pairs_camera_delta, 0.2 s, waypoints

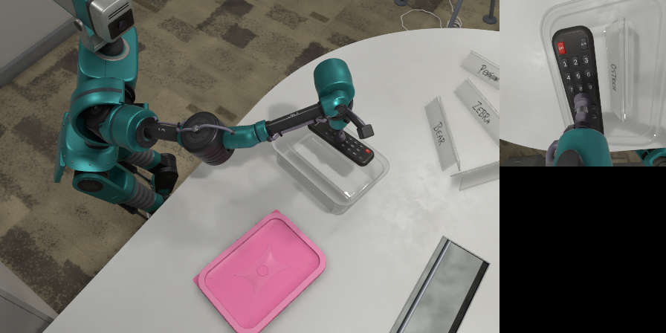R 208 -65 1010, 25 56 79, -68 68 -27, 0. Camera 950, -1 -52 -85

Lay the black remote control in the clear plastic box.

position x=+2 y=+35 z=+59 rotation rx=-1.6 ry=-7.9 rz=+5.3
